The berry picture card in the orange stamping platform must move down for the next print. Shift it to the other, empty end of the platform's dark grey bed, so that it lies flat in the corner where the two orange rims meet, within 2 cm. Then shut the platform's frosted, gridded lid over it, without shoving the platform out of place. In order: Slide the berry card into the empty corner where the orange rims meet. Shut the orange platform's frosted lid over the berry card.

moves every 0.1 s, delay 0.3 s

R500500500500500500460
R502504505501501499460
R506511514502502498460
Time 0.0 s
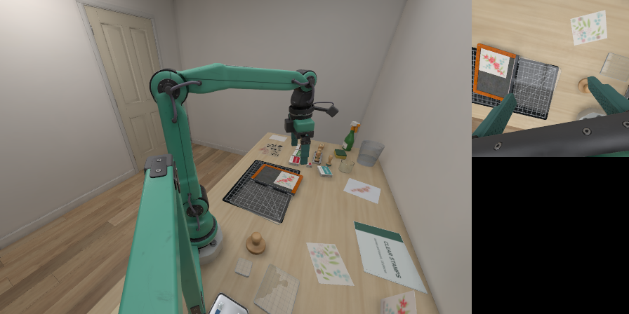C530 R551571377514599504496505400110

R510522525503503496460
R515530536505504494460
R518537544506506493460
R519541550508507493460
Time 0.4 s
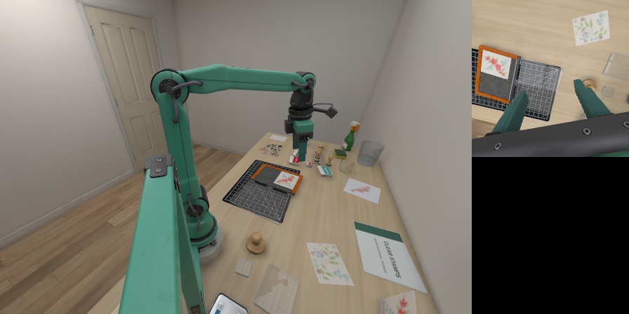C530 R553574381516599505494506400070

R520544553509508493464
R520545554510508493500
R520546554511509493500
R520547554511509494500
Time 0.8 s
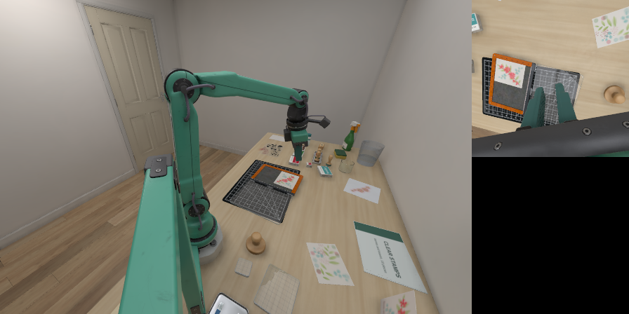C530 R559587396524596511488515402000

R520548553512509494500
R519548553512510495500
R519549552513510496500
R518550551513510496500
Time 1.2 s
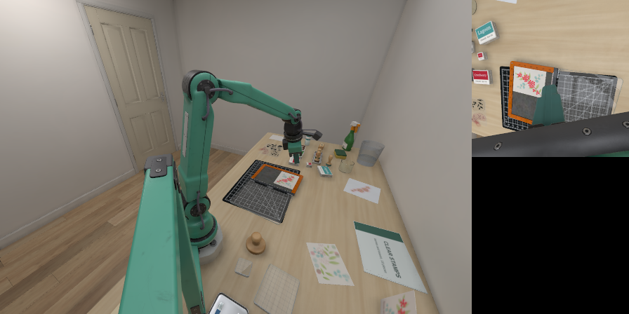C530 R566602413532593520479527406000

R518551550513509497500
R517552548513509497500
R516553544512508498500
R514553538511508498500
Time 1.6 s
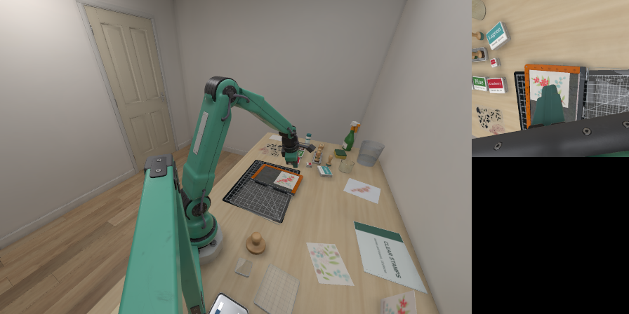C530 R572619430539588528470541414000

R511548529508506499500
R507541519506504499500
R504529511
R502516505
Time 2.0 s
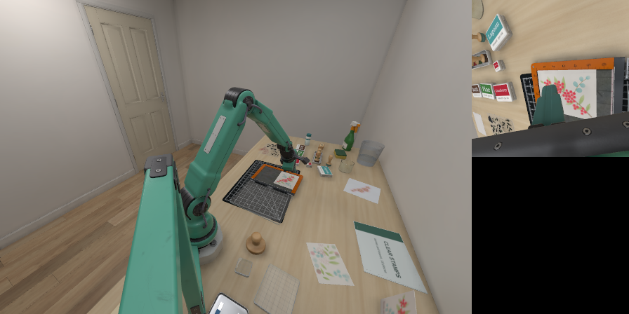C530 R577636443543583535464552422000

hold
R500502501
hold
hold
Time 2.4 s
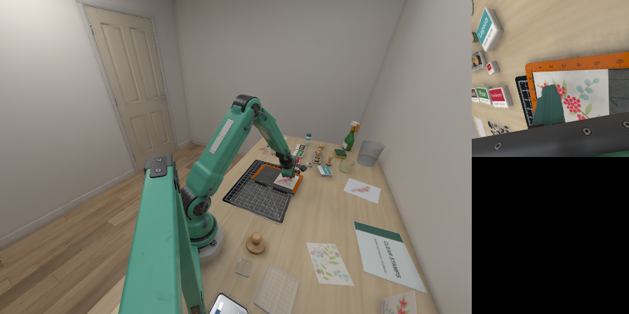C530 R578643446544582537463554424000

R501506500
R502512499
R502516499
R501516499
R500514500
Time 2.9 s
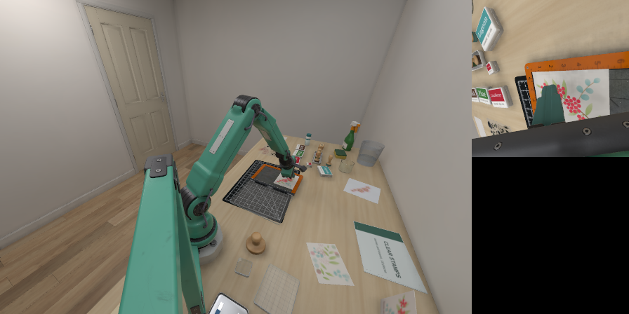C530 R578644446544582537463554424000

R499511500
R496508502
R492505505500499500500
R486503509500497500500
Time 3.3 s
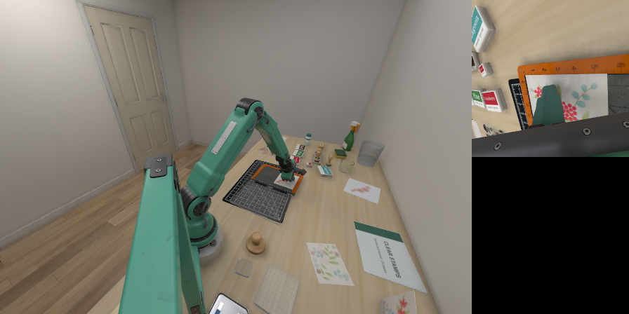C530 R578649445544582537463554424000

R480503513500496501500
R473503517500494501500
R468503521499493501500
R464503524499492501500
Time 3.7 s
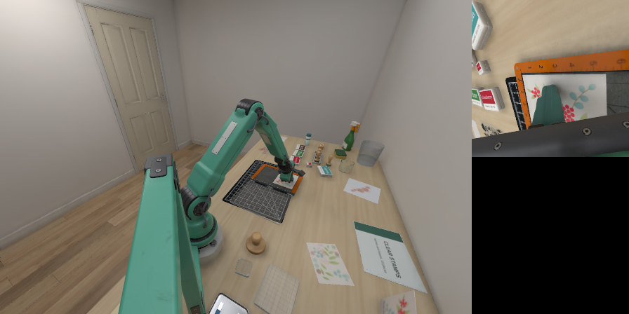C530 R576650447544581538464554424000

R461503526500491501500
R461503526500491500500
R461503525500491501500
R464503523500492501500
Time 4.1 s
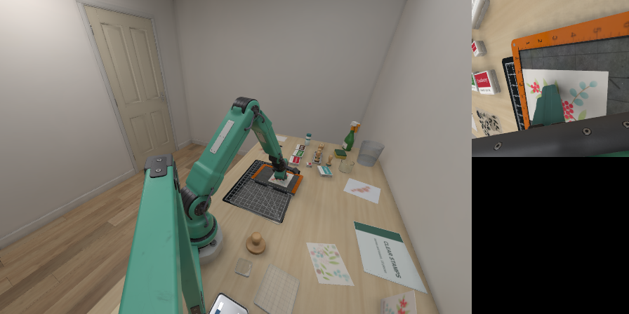C530 R567650453541582541470554421000

R468503520500493501500
R501500500500500500510
R501499500500500500505
hold
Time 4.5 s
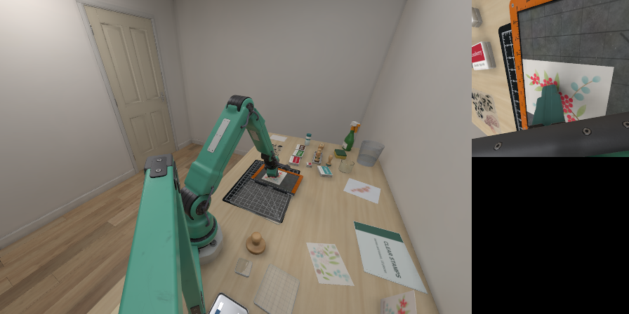C530 R558650458538582543475554420000

hold
R500500500
R500501500
R500502500
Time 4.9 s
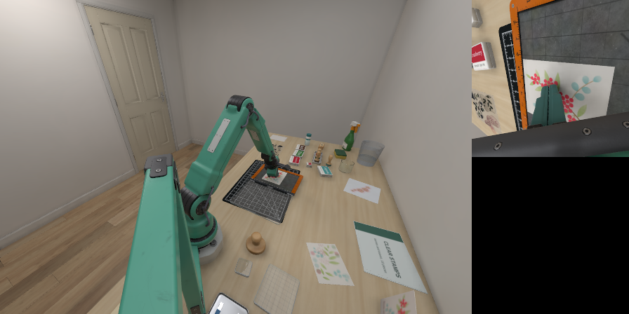C530 R559650458538582543475554420000

R499503501
R496503503500499500500
R491503506500498500500
R485503510500497500500
R481504513500496501500
R479504515500495501500
R478504515500495501500
R480504514500495501500
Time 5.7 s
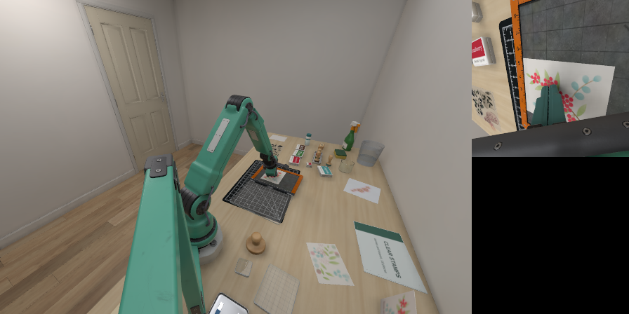C530 R556650460537581545477554419000

R484504511
hold
hold
hold
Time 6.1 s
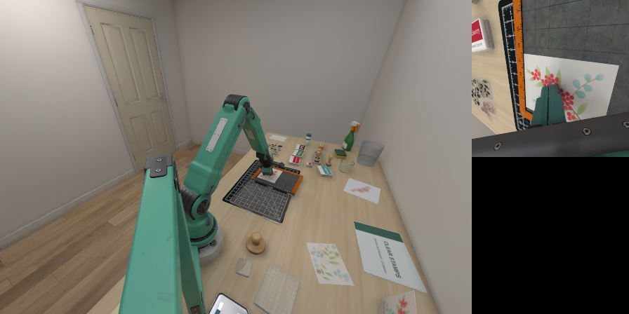C530 R550650464535582546481554418000

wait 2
R496498503
R496492500
R494488490497499501500
R493485476495500502527
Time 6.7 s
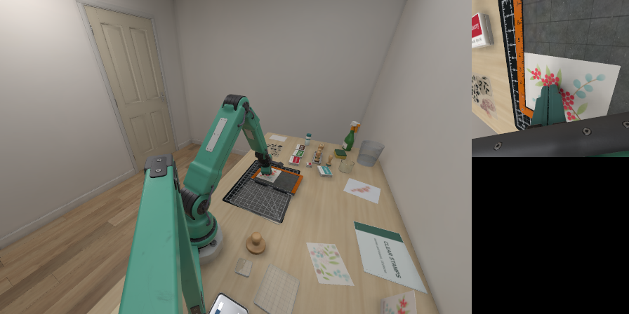C530 R549650465535582546482554418000

R489486458492500503500
R486489444490501504500
R484492434488501505500
R483495430488502506500
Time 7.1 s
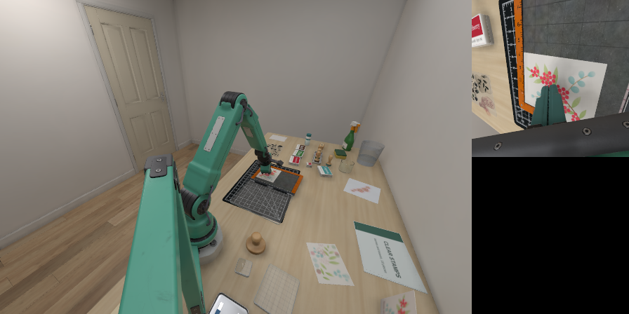C530 R547646458533584542481550416001

R483497427487502507500
R483498427488503508500
R483499426488504508500
R483500426488505509500
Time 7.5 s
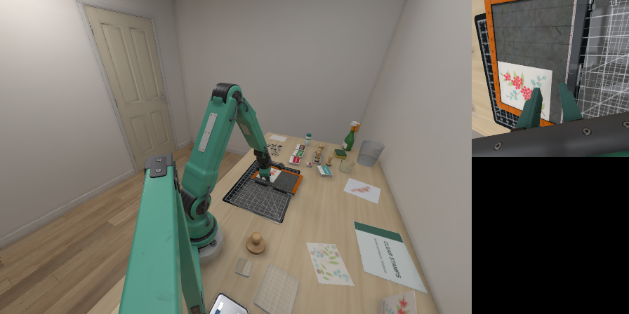C530 R542644436528591531477537410027

R483501425489506510500
R483501425489507510500
R482502425490509511500
R482504426491510511500
